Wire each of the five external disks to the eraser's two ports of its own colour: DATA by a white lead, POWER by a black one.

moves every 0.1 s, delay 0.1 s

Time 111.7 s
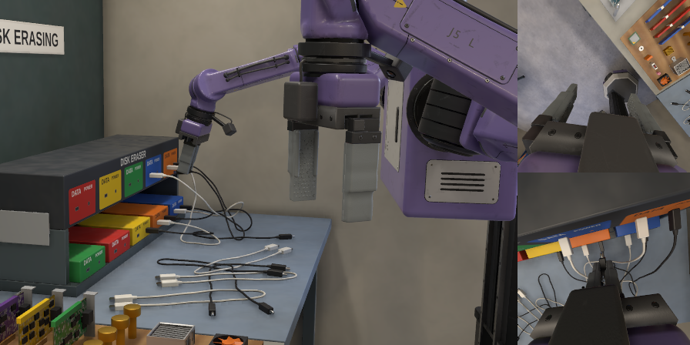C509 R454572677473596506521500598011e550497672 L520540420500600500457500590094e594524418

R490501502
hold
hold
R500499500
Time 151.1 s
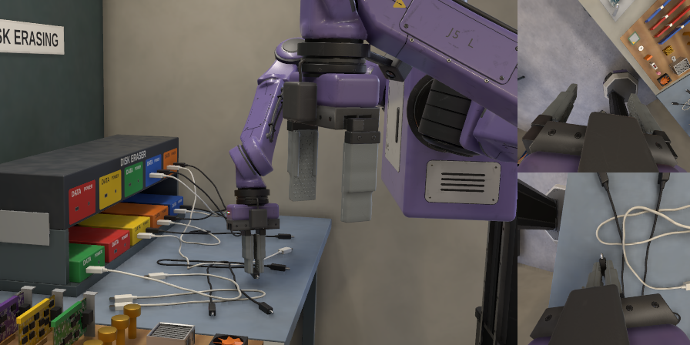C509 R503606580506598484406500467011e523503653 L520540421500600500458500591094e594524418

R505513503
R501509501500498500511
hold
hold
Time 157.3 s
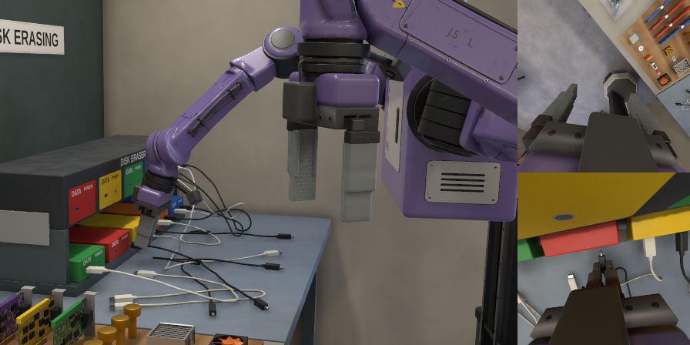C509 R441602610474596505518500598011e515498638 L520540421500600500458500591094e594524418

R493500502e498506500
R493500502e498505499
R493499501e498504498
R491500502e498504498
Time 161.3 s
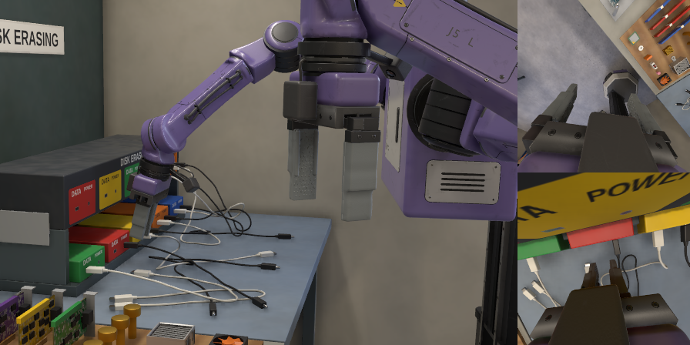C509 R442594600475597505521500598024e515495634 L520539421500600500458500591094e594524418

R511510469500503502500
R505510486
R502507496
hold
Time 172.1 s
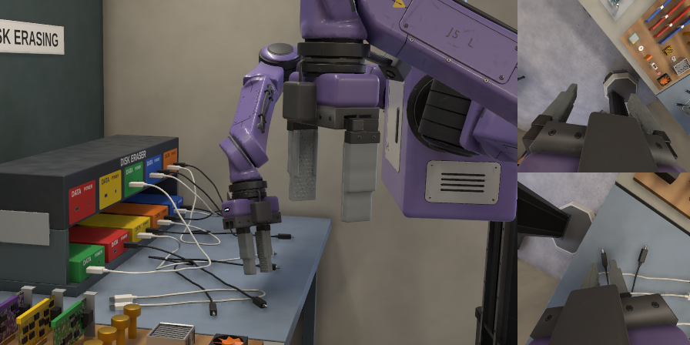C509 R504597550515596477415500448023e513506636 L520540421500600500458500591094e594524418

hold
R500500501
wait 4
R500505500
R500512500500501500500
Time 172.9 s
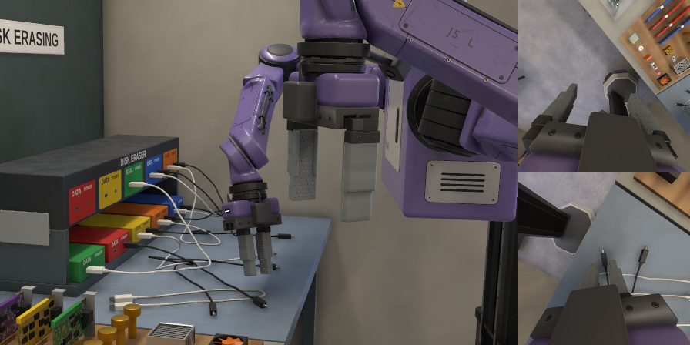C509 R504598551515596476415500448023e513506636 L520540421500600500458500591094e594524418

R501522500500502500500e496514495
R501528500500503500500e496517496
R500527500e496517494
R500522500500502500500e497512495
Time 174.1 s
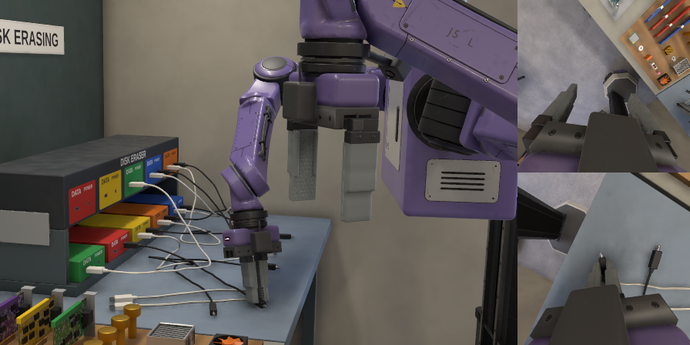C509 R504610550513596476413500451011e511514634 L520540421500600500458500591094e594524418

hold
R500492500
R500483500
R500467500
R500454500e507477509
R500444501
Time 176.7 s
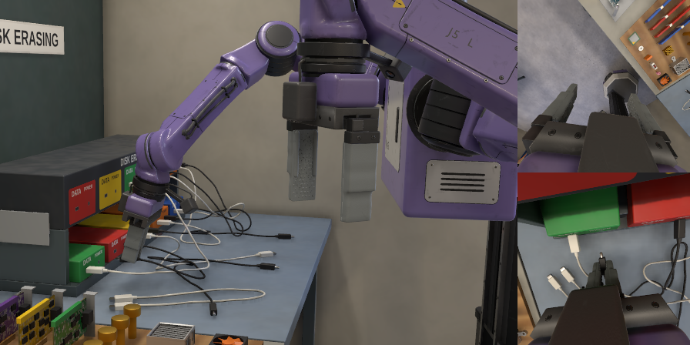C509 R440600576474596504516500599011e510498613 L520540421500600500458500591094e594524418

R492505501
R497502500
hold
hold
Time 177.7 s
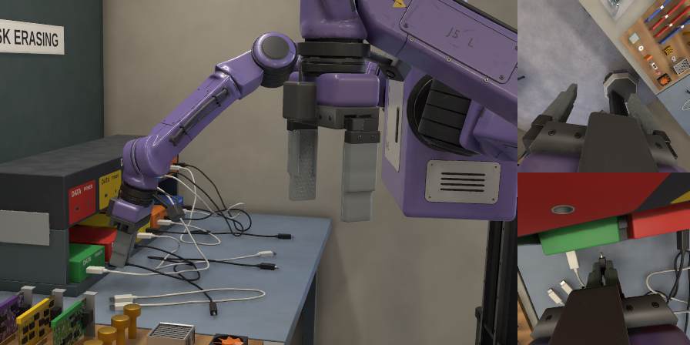C509 R436602577474596505519500598011e508502612 L520540421500600500458500591094e594524418

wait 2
R499500501
R497499502
R494499502500501501500
R493499501
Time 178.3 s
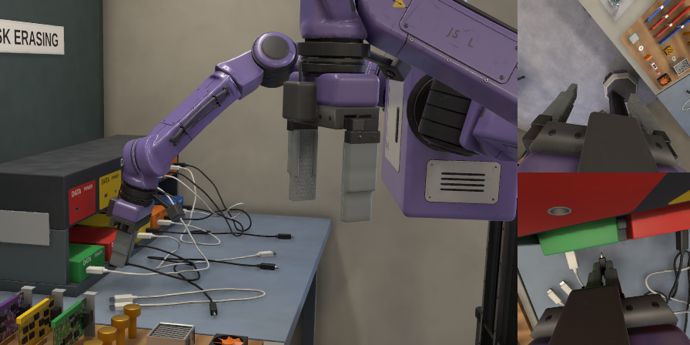C509 R435602577474596505519500598011e508502612 L520540421500600500458500591094e594524418

R493500501
R493499501
R494500501
R493500501
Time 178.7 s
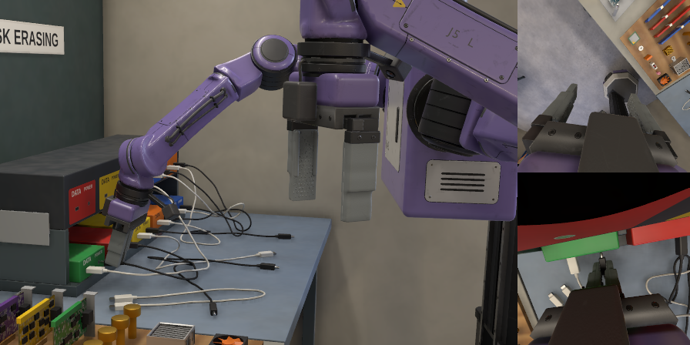C509 R433602578473596505519500598011e508504612 L520540421500600500458500591094e594524418

R493500501
R492500502
R491500502 L499500500
R489500502
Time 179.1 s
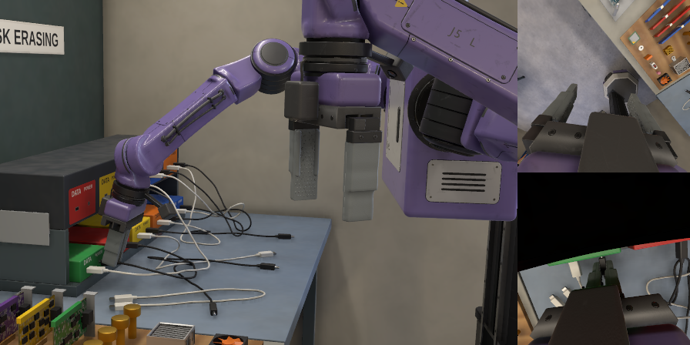C509 R431602578474596505519500598011e508506611 L520539421500600500458500591094e594524418

R488500503
R488500503
R487500503
R484500504
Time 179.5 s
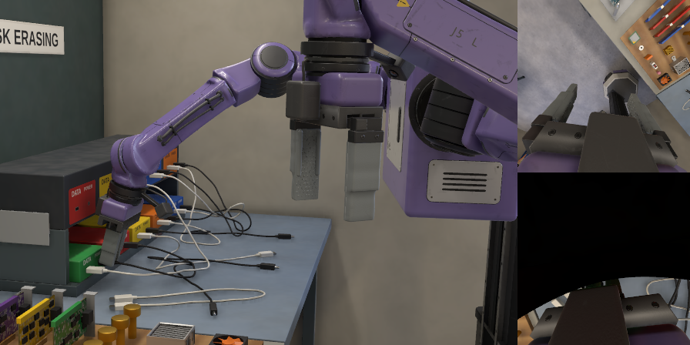C509 R430602578474597505519500598011e507508611 L521539420500600500458500591094e594524418

R482500504
R480500505
R477500505
R475500505
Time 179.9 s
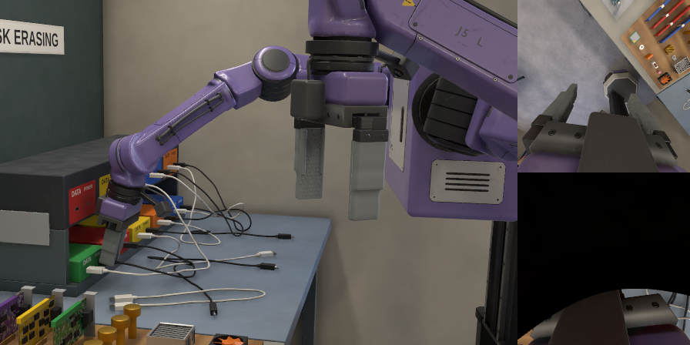C509 R430602578476597505519499598011e507510610 L521539420499600500458500591094e594524418

R495504500500500500500
hold
R498504500
hold
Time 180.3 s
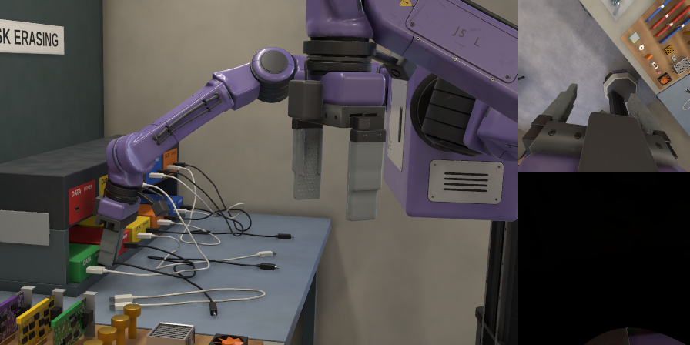C509 R429602578477597505519499598011e507509610 L520539421500600500458500591094e594524418

hold
hold
R497504500500500500512
R498504500
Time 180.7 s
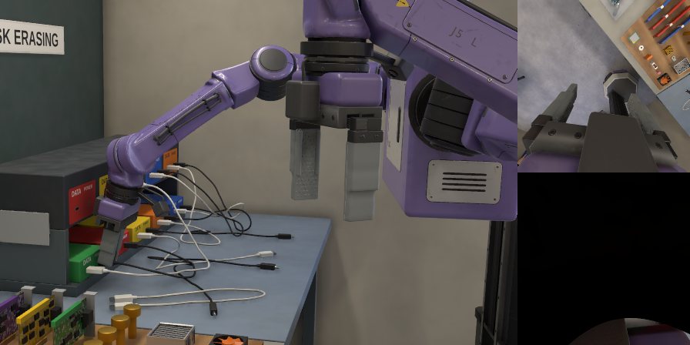C509 R429602578476597505519499598011e507509610 L520539421500600500458500591094e594524418

hold
hold
hold
R501499500
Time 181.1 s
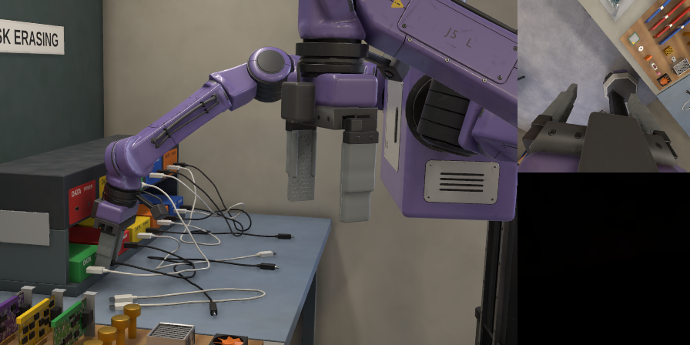C509 R429603578477597505519499598023e507510610 L519540421500600500458500591094e594524418

hold
hold
hold
hold
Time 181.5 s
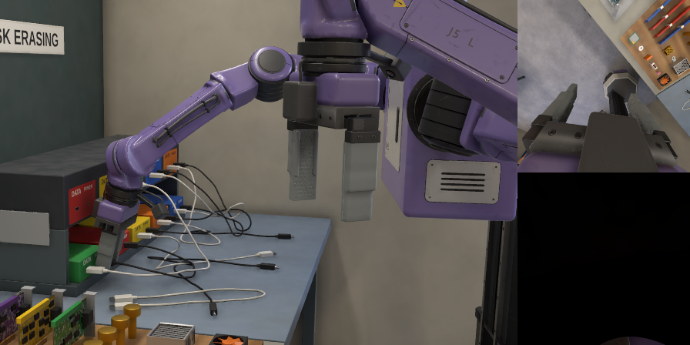C509 R429603578476597505519499598023e507510610 L520540421500600500458500591094e594524418

hold
R502493500
R504485498500499500500
R510476490500495500500
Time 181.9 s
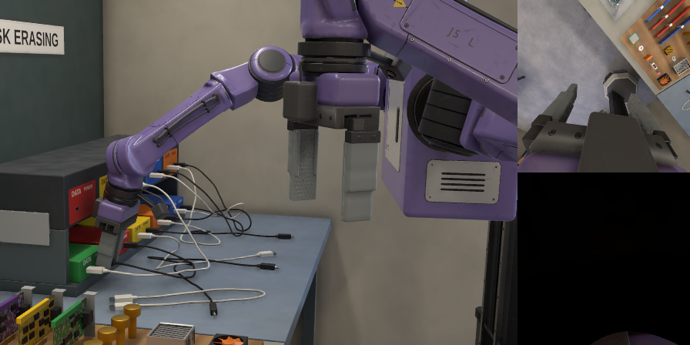C509 R429603578476597505519499598023e507509610 L520539421500600500458500591094e594524418

R517473478499489500500
R524480462499480501500e505478501
R527491451499473502505e503488497
R527500448500471502500
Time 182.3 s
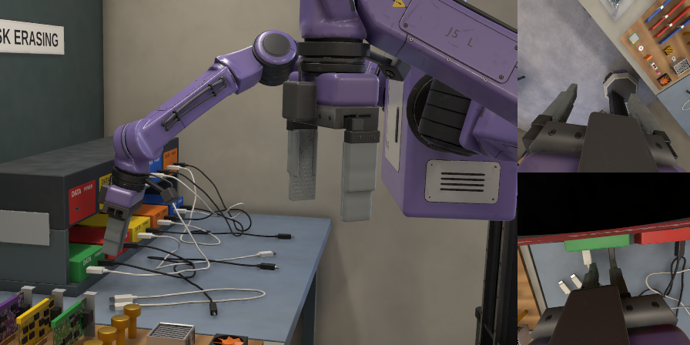C509 R434594571475597502507500600023e509500611 L520539421500600500458500591094e594524418

R523503453499474502500
R516507466499481501500
R510510479499488500500
R505510491
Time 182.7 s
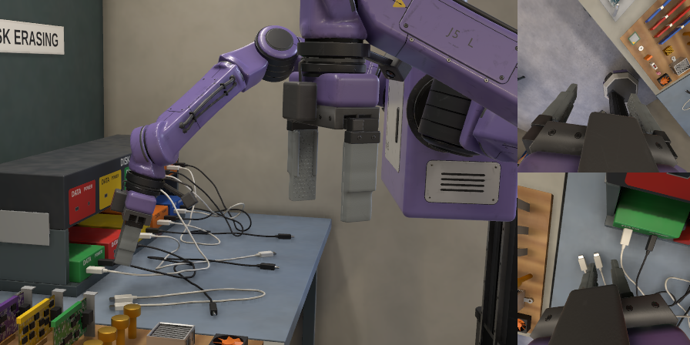C509 R442595554474596493474500597028e509499608 L520540420500600500458500591094e594524418

R502506497500498500500
hold
hold
hold
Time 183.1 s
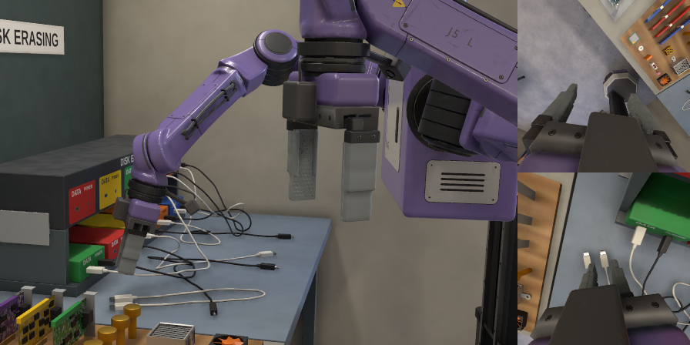C509 R443598552474596492470500595028e509501607 L520539421500600500458500591094e594524418

R501506500
R501512500
R501522501
R501528501500501501500
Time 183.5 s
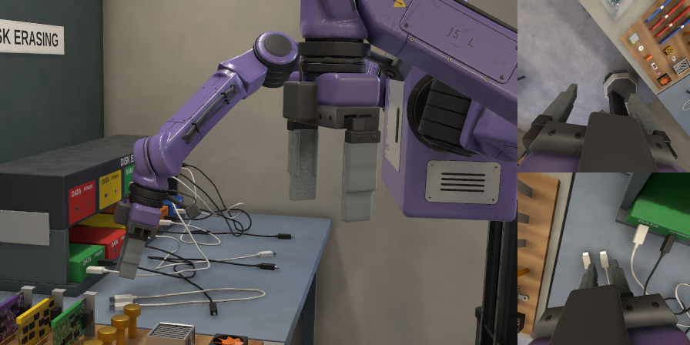C509 R444600551474596492470500595028e508502606 L520539421500600500458500591094e594524418

R501527501e497517496
R501522500
R501513500
R500507500
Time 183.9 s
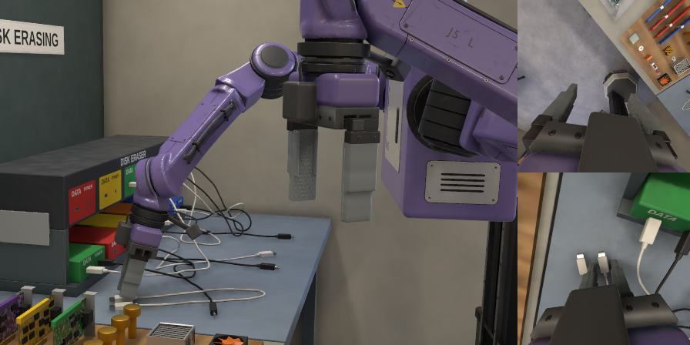C509 R444609552474596492470500596028e507508605 L520540421500600500458500591094e594524418

hold
R500501500500500500472
hold
hold
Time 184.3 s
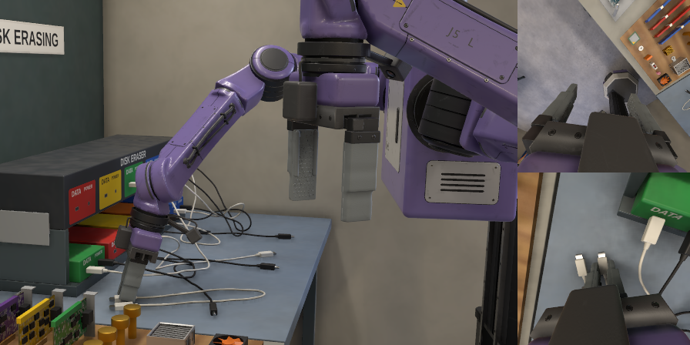C509 R444610552473596492471500596016e507509604 L520540421500600500458500591094e594524418

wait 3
R500493500
R500484500
R500469500
R500459503500501500500
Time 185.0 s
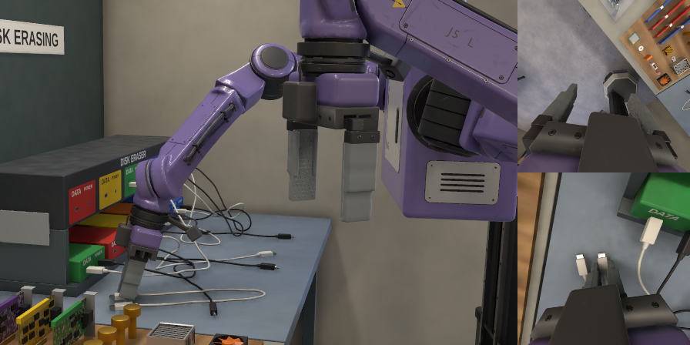C509 R444608552473596492470500596016e507507605 L520540421500600500458500591094e594524418

R501459518500505499500
R501467536500511499500e508470527
R502484556500517499500e508475532
R502500569500521500500e508480533
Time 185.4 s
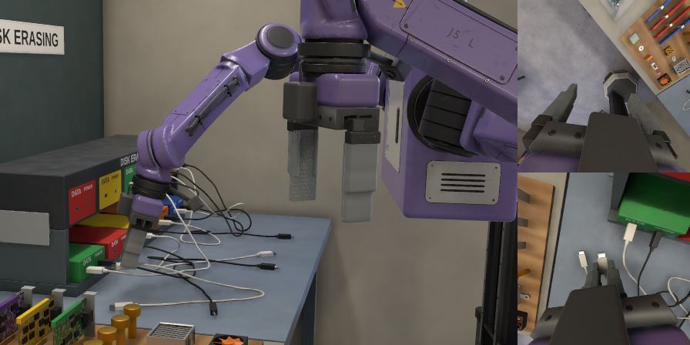C509 R444595557473596493476500597016e510497610 L520540420500600500458500591094e594524418

R503510576500524500500e509484531
R502513575500524500500
R496514566500521499500
R490514553500516499500
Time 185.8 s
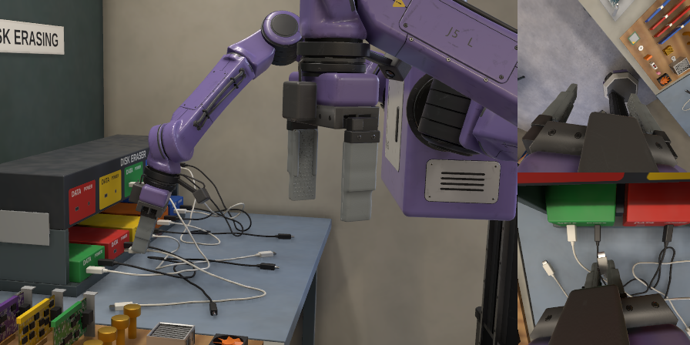C509 R446596582472596500503501600016e513490621 L520539421500600500458500591094e594524418

R484514534500510500500
R482512518
R486508507
R491503502
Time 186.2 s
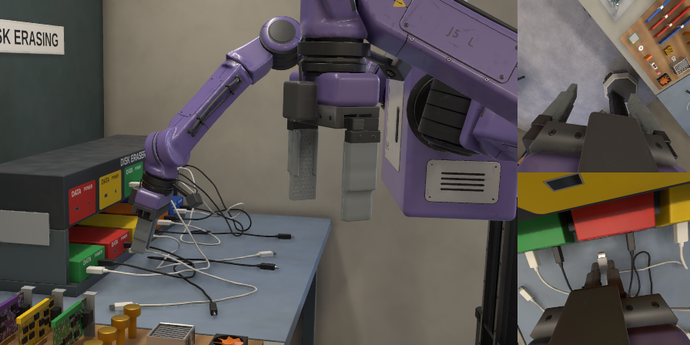C509 R441601597473596504518501598016e513494625 L520539421500600500458500591094e594524418

R497501500
hold
hold
hold
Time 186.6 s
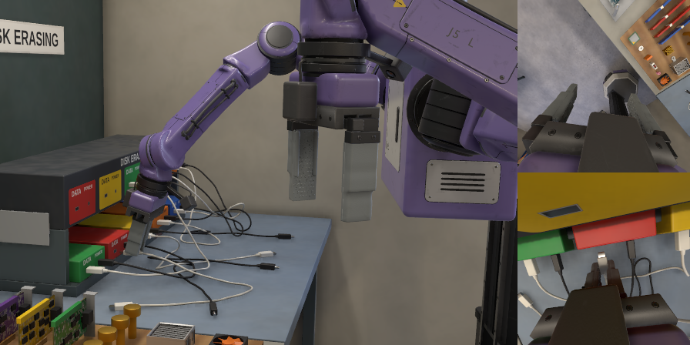C509 R439602597473596504518501598016e512496625 L520539421500600500458500591094e594524418

hold
R498499500
R496499500501501499500
R494500500
R493500500
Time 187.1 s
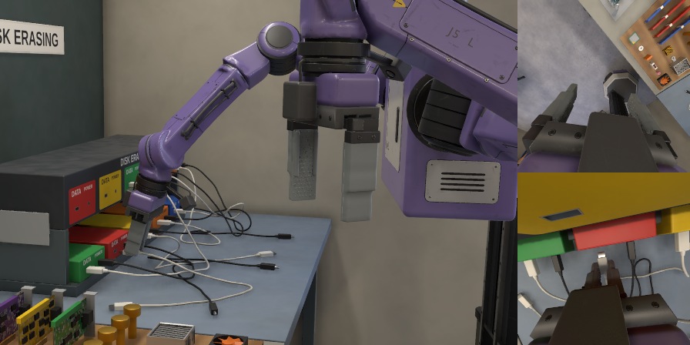C509 R439602598473596505519500598016e512497625 L520539421500600500458500591094e594524418

R493500500
R493499501
R493500501
R493501502
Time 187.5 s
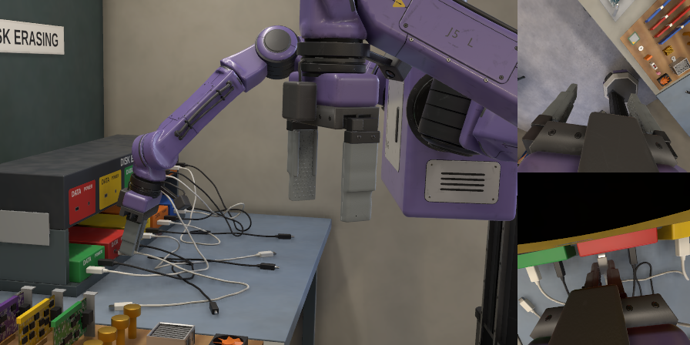C509 R436602598474596506519500598016e511498624 L520540421500600500458500591094e594524418

R492501502
R490501502e498508502
R488501502
R487501502
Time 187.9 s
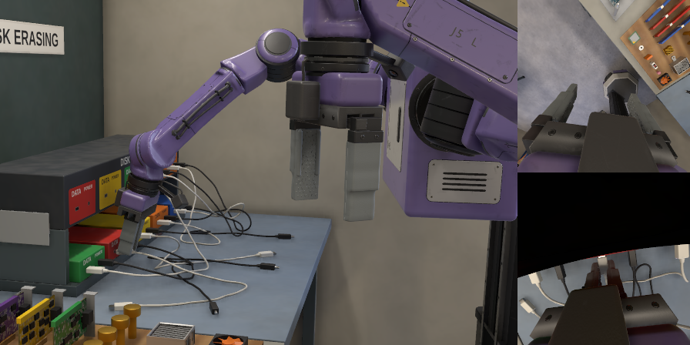C509 R435602598475597506519499598016e510500624 L520539421500600500458500591094e594524418

R485501503
R484501503
R484501503
R482501503
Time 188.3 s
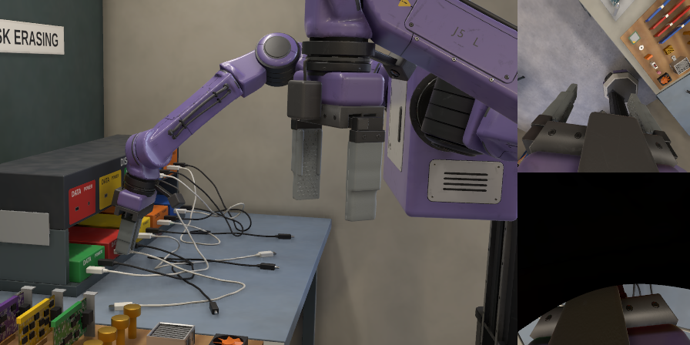C509 R434602598476597505519499598016e510503624 L521539421500600500458500591094e594524418

R480501503
R477501504
R495504501500500499500
hold
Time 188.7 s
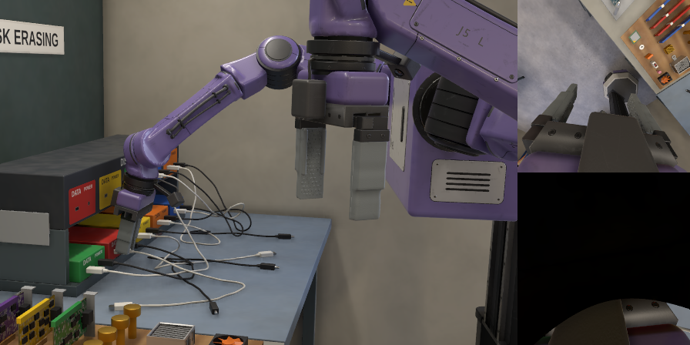C509 R434602598477597505518499598016e509504624 L522539421499600500458500591094e594524418

R495505500
hold
hold
hold
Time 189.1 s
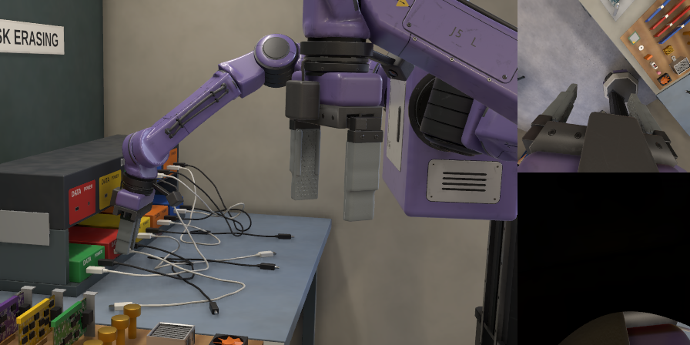C509 R434602598478597506518499598016e510503624 L520539421500600500458500591094e594524418

R496504500500500500512
R497505500
hold
hold
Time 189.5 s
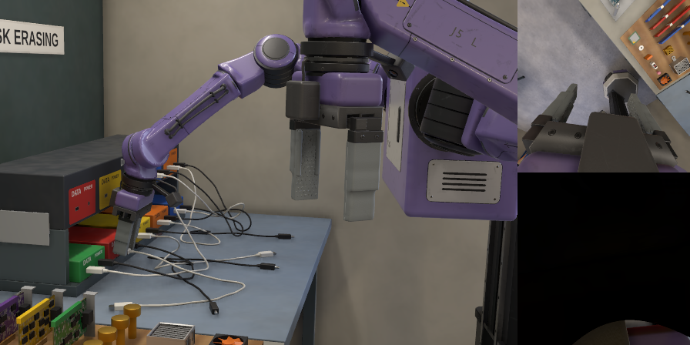C509 R433602598478597506519498598028e509503624 L520539421500600500458500591094e594524418

R502498500 L501499501
hold
R501499501
hold
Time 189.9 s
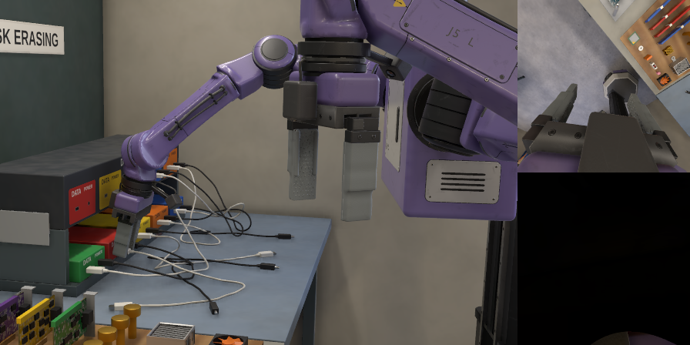C509 R433603598478597506518499598028e510503624 L520539421500600500458500591094e594523418

hold
R500500500
R500499499 L502500499
hold
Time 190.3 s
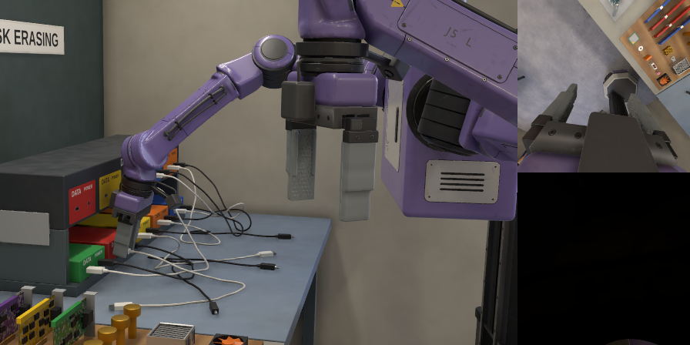C509 R433603598478597506518498598028e510503624 L519539421500600500458500591094e594523418

R500500499
hold
hold
R502494500
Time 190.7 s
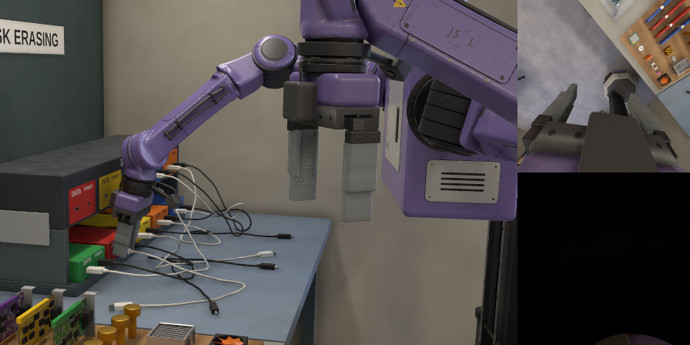C509 R433603598478597506519499598028e510503624 L520540420500600500458500591094e594524418

R504486499500499500500
R511476493500494501500
R519472486500487501500
R527479476499475501500e511478516
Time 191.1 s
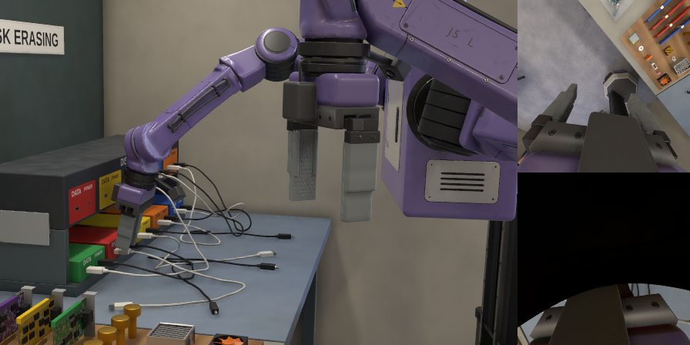C509 R435597597477597505514499599028e511499625 L520540421500600500458500591094e594524418

R533490467499465500495e509487517
R537499461500458500500e507495517
R539501458500456501500e504499514
R540502457499455501500
